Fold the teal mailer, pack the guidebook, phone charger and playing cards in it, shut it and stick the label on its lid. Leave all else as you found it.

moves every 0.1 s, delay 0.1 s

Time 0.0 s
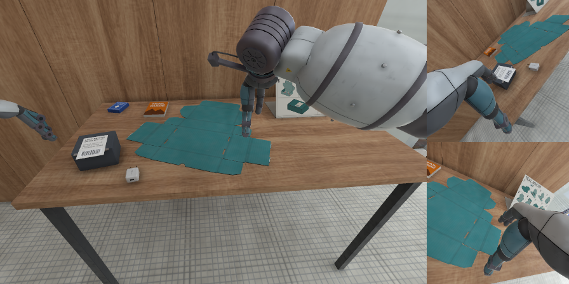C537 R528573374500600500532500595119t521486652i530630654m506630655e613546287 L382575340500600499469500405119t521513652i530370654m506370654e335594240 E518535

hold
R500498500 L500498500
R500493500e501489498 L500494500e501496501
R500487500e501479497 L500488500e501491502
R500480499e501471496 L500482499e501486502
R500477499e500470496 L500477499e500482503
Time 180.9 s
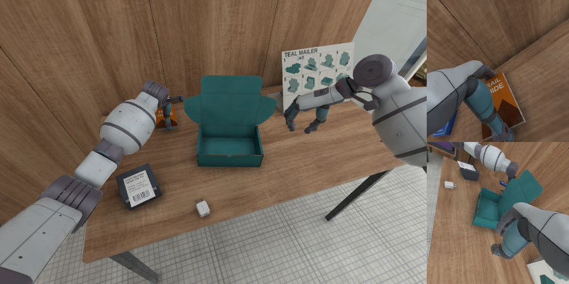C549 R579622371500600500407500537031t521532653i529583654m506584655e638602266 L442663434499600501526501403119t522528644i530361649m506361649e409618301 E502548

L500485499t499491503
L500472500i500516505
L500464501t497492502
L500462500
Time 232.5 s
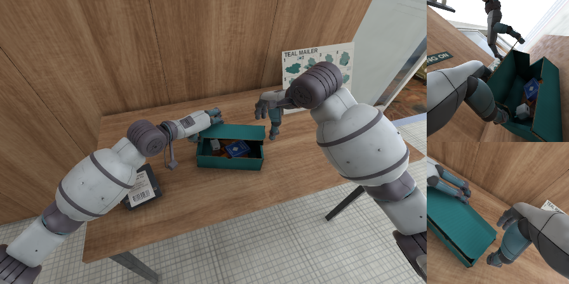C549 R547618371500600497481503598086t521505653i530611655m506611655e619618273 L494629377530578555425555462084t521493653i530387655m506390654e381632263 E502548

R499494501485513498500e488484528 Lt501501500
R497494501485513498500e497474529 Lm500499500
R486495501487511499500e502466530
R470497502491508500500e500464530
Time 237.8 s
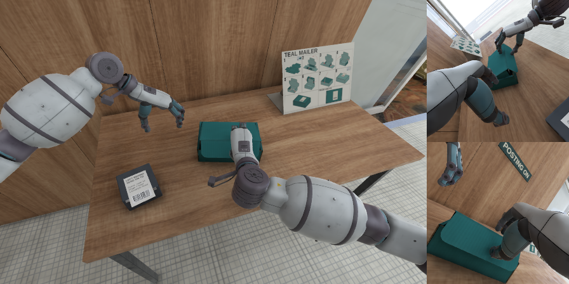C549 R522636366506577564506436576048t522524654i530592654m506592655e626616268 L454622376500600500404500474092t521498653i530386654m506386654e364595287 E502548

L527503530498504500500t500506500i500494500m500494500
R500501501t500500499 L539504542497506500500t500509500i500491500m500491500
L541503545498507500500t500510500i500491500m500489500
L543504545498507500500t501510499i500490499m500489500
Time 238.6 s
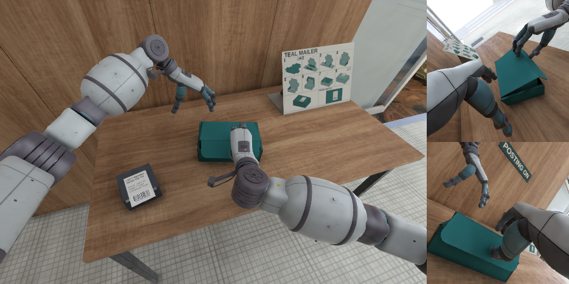C549 R522636366506576564506436576049t521523653i530592654m506592655e626616268 L482625405501600492401500489119t521519649i530366651m506365652e398593314 E502548

L548506537499506500500m500498499
L552508525500504500500t500501500e559481523
L556511512500502500500e550488514
Rt500502500 L556515501501501501500t500500499
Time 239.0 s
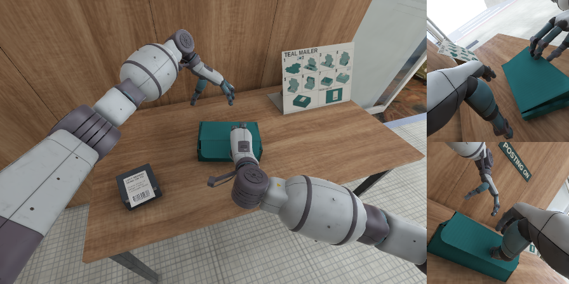C549 R522636366506577564506436576048t521523653i530592654m506592655e625616268 L502628417500599488400499496119t521522648i530362649m506361650e425584326 E502548

L553522494
L538535493
L520547494
L506547496
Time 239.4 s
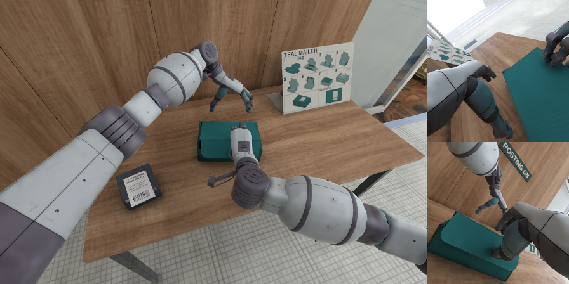C549 R522636366506577564506436576048t522524653i530592654m506592655e625616268 L520639415499599489400498497119t522522647i530362649m506361650e440585328 E502548

L501538497
L500522493
L500511489
hold
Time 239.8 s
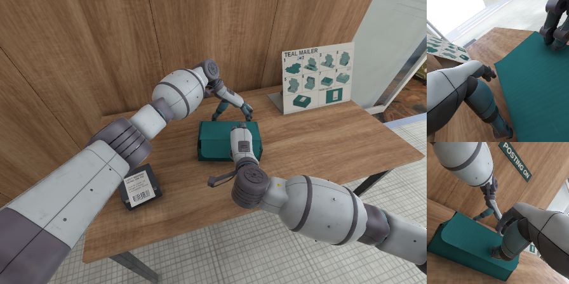C549 R522636366506577564506436576047t521524653i530592654m506592655e626616268 L521652413499599489400499496119t522522647i530362649m506361650e443592325 E502548

L499501497
R500501501
L500501500
Rt500500501
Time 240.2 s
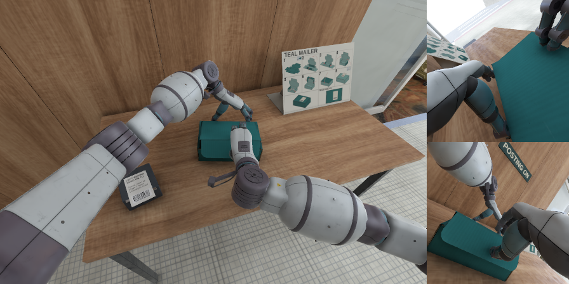C549 R522636366506577564506436576047t521524653i530592654m506592655e626616268 L521652411499599490400499496119t521522647i530362649m506361650e440594324 E502548

hold
R500500501501498500500
R499500503502496500500
R499498504502496500500t501500499
R500496505503498500500
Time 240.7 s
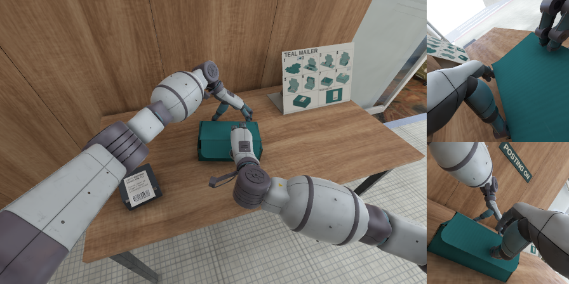C549 R522636366505576565505435576048t521524654i530592654m506592655e627615267 L521652411499599489400499496119t521522647i530362649m506361650e440594324 E502548

R500492507502499500500t501502499
R500489509499499500500
R500486512496500500500t501504500e500489513
R500486514494500500500 Lt501500500
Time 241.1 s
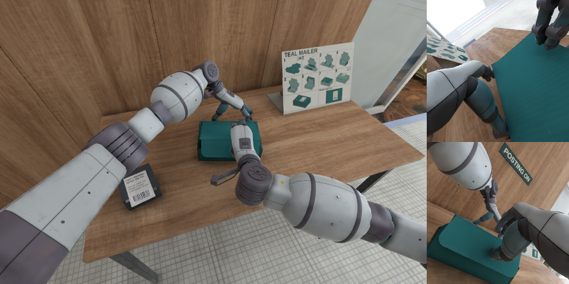C549 R522633368502575566503434575051t521521653i530592654m506592655e627614268 L521652411499599489400499496119t521522647i529362649m506361650e440594324 E502548

R500488516490500500500t500505500
R501491518487500501500t500506499 Lt502500500i501500500
R501493519485500501500t500507499
R501495519484500500500t501508499 Lt503501500i502500500
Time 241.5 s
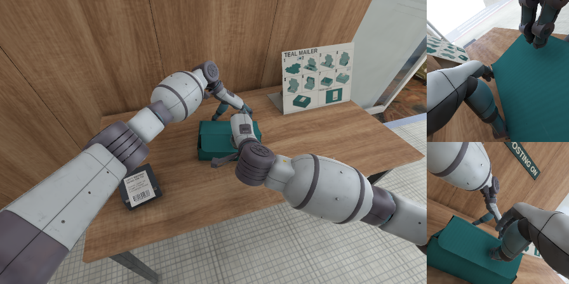C549 R522629373502583555503445583051t521521654i530592654m506592655e626609275 L521652412499599489400499496119t520522647i529362649m506361650e441594324 E502548

R501497517486500500500e494485521
R500500513490500500500t501508499
R500505507497500500500t501509499 Lt504500500i503500500
R500509500506500500500
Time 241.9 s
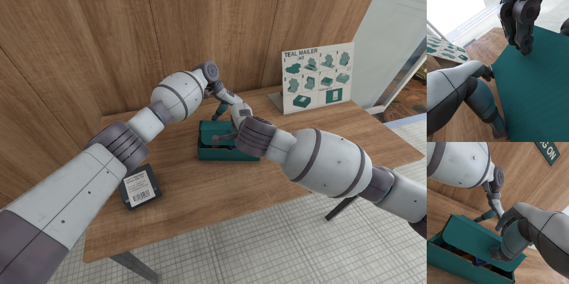C549 R522628378502592538503462592050t521522653i530592654m506592655e624603283 L521652411499599489400499496119t520522647i529362649m506361650e441594324 E502548

R501514495511500500500 Li503500499
R500517493513500500500t501507500 Lt504501500
R500517494514501500500e503516481
R500518494516501500500e502517480 Lt505501500i503499500
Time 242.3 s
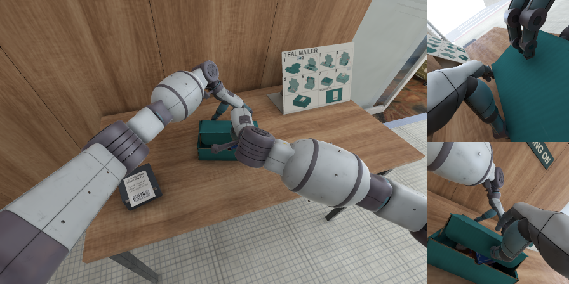C549 R522631377502589545503455589047t521525653i530592654m506592655e625607278 L520652412499599489400499496119t520522647i529363648m506361650e441594324 E502548

R500515495514500499500 Li503498500
R500510497
Rt501503500
Rt501501500
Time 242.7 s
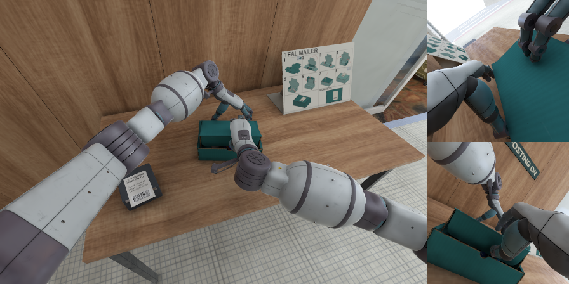C549 R522636375502579561503439579044t521527653i530592654m506592655e626613272 L521652411499599489400499496119t521522647i530362648m506361650e441594324 E502548

hold
R500501501499500500500t501499501i500501501m500501500 Li502499500
R498502499495500501500t500494501i500505501m500504500
R497502497489500501500t500489500i500508500m500508500
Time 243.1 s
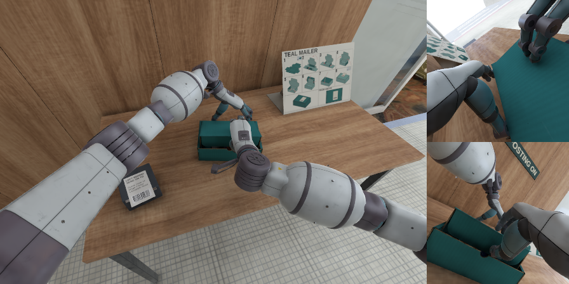C549 R522637375502579561503439579045t522527653i530592654m506592655e626613272 L521652411499599489400499496119t522522647i530362648m506361650e441594324 E502548

R497503495484500500500t500486500i500510500m500510500
R498503495481500500500t501481500i500511500m500511500
R499505495480500500500t501478499i500509500m500509500e497487516 Li499500500
R499507494480500501500t501478499e497487516 Lt498500500
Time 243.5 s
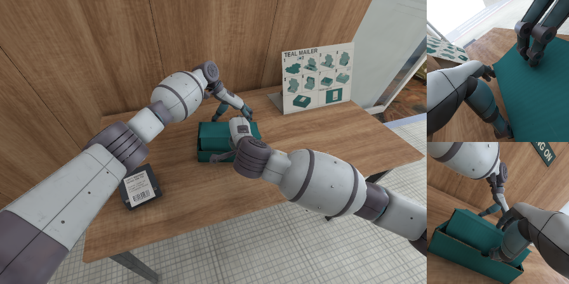C549 R521638373501591542504458591066t522519654i530605655m506605655e625610276 L521652411499599489400499497119t525523647i532361649m506361650e441594324 E502548

R499508495481500500500t500478498 Lt497500500i498501500
R499510495483500500500t500481499 L500501500
R500512495486500500500t500483498
R500514494488500501500t500502500i500497500m500497500 Lt499499500
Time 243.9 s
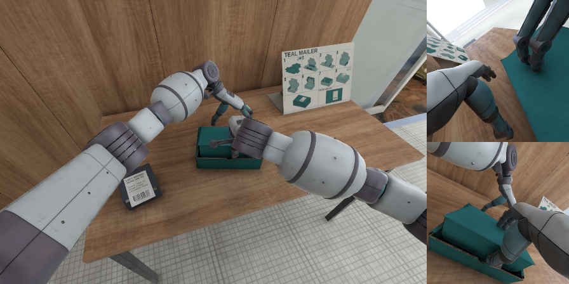C549 R521639370501598521504479598084t522505653i530609655m506610654e623606282 L521652411499599489400499496119t523523647i530362649m506361650e440594324 E502548

R500516494491499500500t500507500i500496500
R500517495493499500500t500508501
R500517496t499507500i500494500m500494501
Rt499507500i500492500
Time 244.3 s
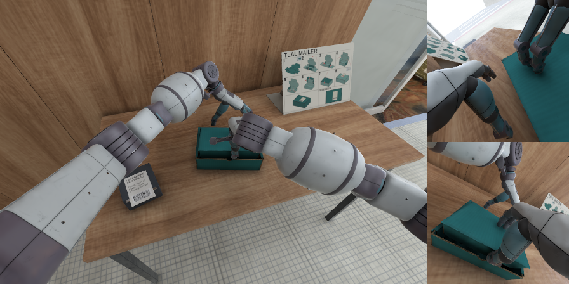C549 R521640369501599513503487599082t522510653i530611654m506614653e622605284 L521652411499599490400499496119t522522647i530362649m506361650e440595324 E502548

Rt499507500m500492501
R500516498494500501500t500507500i500491500m500491501
Rt500508500i500490500
Rt500507500
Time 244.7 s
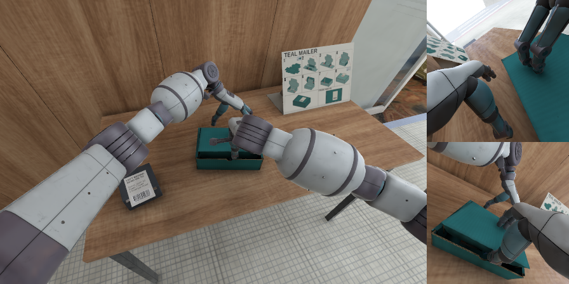C549 R521641369500599514504486599080t522511653i530611654m505614653e622606283 L521652411499599490400499496119t522522647i530362649m506361650e440595324 E502548

Rt500503500i500493501m501493502
Rt500501500i500494501
R500513499t500498500i500496501m501494502
R500509499
R500505500i500496500
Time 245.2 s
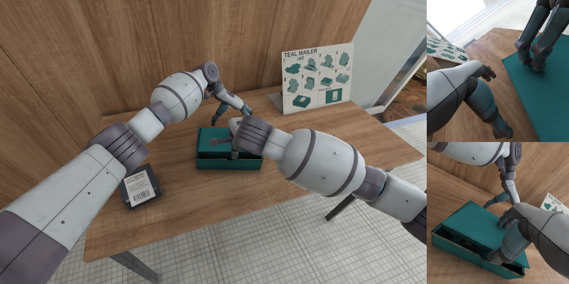C549 R521641369501599514504486599080t522512654i530611655m505614653e622606283 L521652411499599490400499496119t522522647i530362649m506361650e440594324 E502548

R499501501t499500500i500495500
R499497499t499505500i500492500m500492501
R499494494t500510500i500491500m500492500e500493505
R499492490t500514500i500491500m500491500
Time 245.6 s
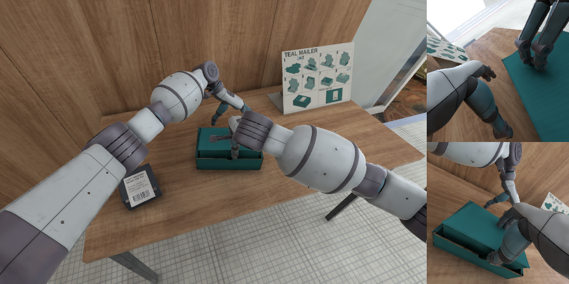C549 R521639368500599511504489599081t522508654i530607655m506613654e622605284 L521652411499599489400499496119t522522647i530362649m506361650e440594324 E502548

R499492486496499500500t501512500
R499493484496499500500t500508499i500494500m500493500
R499493483496499500500t500498500i500501500m500499500
R499495486496499500500t499490500i500505500
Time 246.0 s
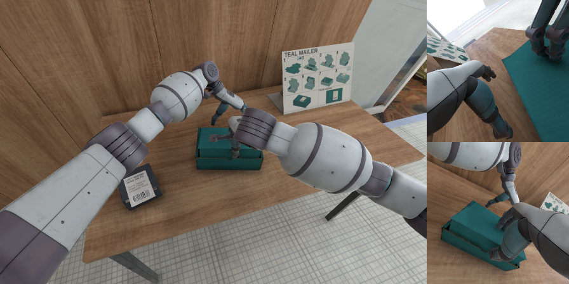C549 R520635362500600508503492600061t522521653i530600655m506604654e623603284 L521652411499599489400499496119t522522647i530362649m506361650e440594324 E502548

R500497492t500487500i500509500m500505500
R500499498499500500500i500506500
hold
hold
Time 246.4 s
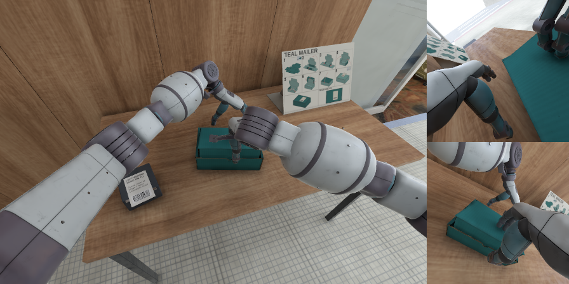C549 R520634359500600505502495600080t522508653i530608655m505608654e624603284 L521652411499599490400499496119t522522647i530362649m506361650e440594324 E502548

R500500500
R501500500
hold
hold
hold
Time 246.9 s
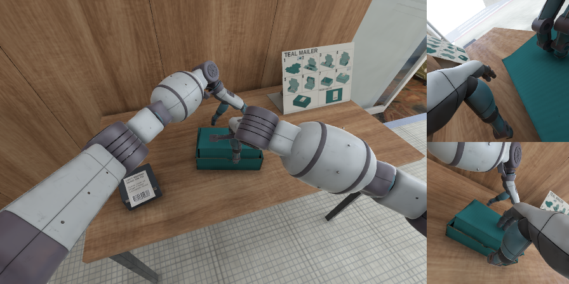C549 R520634359500600505502495600081t522507653i530608655m505609654e624603284 L521652411499599490400499496119t522522647i530362649m506361650e440594324 E502548

hold
R500505498501500500500 L500486501
R500510497502500500500 L500471502
R500513496 L498455504
R500514496 L494452501500499500500
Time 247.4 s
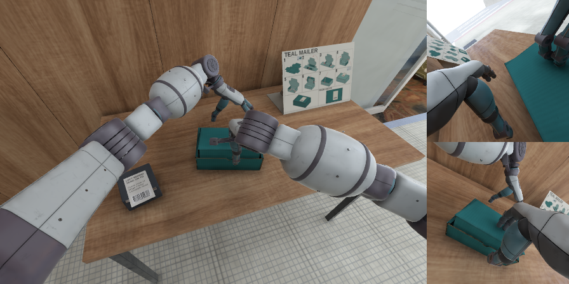C549 R520636359500600507502493600081t522507653i530608655m506609654e624604283 L521645412499599490400499496119t522522647i530362649m506362650e439593324 E502548

R500513497m500499501 L481457492501497500500
R500512498 L466470481501496500500e449507490
R499511499 L455484473501495500500e438515482
R499511499 L452491470501495499500e438516476
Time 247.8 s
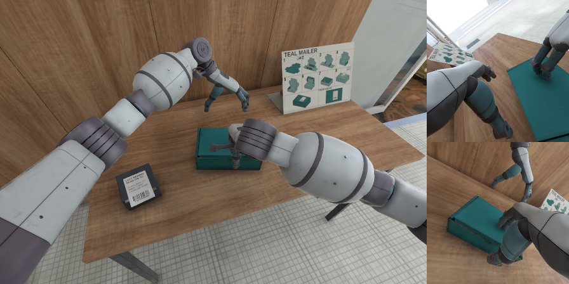C549 R520640358500600507502493600081t522507653i530608655m506609655e624606280 L511629408499600492400498492119t522522647i530362649m506362650e427591324 E502548

R499510499 L451495469501494499500
R500509499m501498500 L451495469501494500500
L452497468501494500500
L452497468501494500500
